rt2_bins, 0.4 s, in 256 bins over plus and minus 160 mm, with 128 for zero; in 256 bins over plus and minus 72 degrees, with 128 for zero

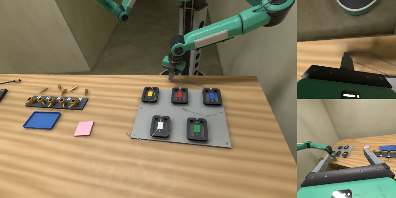R 575 -232 405, 40 90 -16, 90 -42 -15, 110. L 504 290 25, 5 -19 -98, -33 92 -20, 0. Camera 1005 724 586, -40 -55 -74, -71 70 -13

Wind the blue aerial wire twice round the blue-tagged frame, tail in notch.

0 128 128 128 128 128 128 0 129 125 124 128 128 128 225
